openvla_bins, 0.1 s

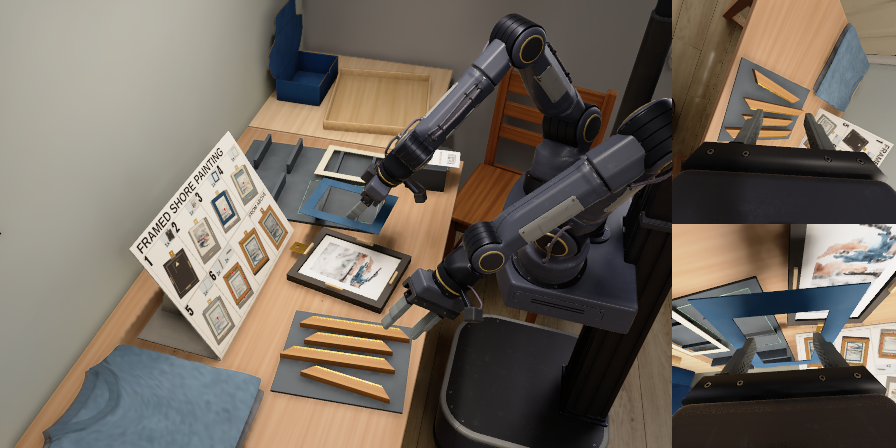R 56 -48 1540, -51 50 70, -38 60 -70, 82. L 122 190 1175, -59 67 44, -79 -36 -49, 59. Base. Camera 1080, 1 -76 -65

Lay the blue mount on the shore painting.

128 147 118 128 129 129 196 128 128 128 128 128 128 136 128 128 128
